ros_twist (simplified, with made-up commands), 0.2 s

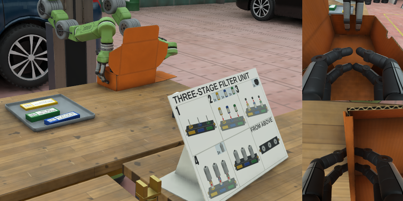R 509 -114 35, 1 0 -100, -8 100 0, 3, tips 18 -11 144, 18 8 143, -18 8 144, -18 -11 144. L 494 48 45, 7 -92 -38, -100 -8 0, 5, tips 18 14 143, 18 -8 141, -18 -7 141, -18 8 141. Base. Camera 2145 -1054 602, -76 56 -33, 58 81 3

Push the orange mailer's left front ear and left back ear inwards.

right_twist: {linear: {x: 0.000, y: 0.000, z: 0.000}, angular: {x: 0.00, y: 0.00, z: 0.00}}
right_gripper: {position: 0.000}
right_thumb: {thumb_x: 0.000, thumb_y: 0.000, thumb_z: 0.000}
right_index: {index_x: 0.000, index_y: 0.000, index_z: 0.000}
right_middle: {middle_x: 0.000, middle_y: 0.000, middle_z: 0.000}
right_ring: {ring_x: 0.000, ring_y: 0.000, ring_z: 0.000}
left_twist: {linear: {x: 0.003, y: -0.045, z: -0.002}, angular: {x: 0.00, y: 0.00, z: 0.00}}
left_gripper: {position: 0.019}
left_thumb: {thumb_x: 0.000, thumb_y: 0.025, thumb_z: 0.010}
left_index: {index_x: 0.000, index_y: -0.039, index_z: 0.015}
left_middle: {middle_x: 0.000, middle_y: -0.042, middle_z: 0.015}
left_ring: {ring_x: 0.000, ring_y: 0.039, ring_z: 0.015}
cmd_vel: {linear: {x: 0.000, y: 0.000}, angular: {z: 0.00}}
